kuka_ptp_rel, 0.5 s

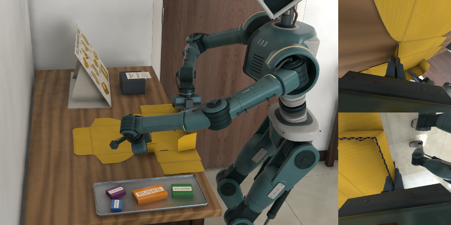R joints 67 31 -90 110 71 -74 -20, 365 -36 33, -4 22 -98, -99 -16 0, 3. L joints 70 27 -86 45 -60 82 12, 539 161 32, -28 -57 -77, 13 -82 56, 2. Torso joints 402. Base. Camera 576 1699 976, -7 -89 -46, -100 6 4

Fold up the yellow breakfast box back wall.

R: PTP_REL {A1 0.18, A2 -0.29, A3 -0.02, A4 -0.04, A5 0.00, A6 -0.48, A7 0.39}
R: GRIP(25.7)
L: PTP_REL {A1 -0.09, A2 0.34, A3 0.09, A4 0.57, A5 -0.05, A6 -0.43, A7 -0.07}
L: GRIP(0.0)
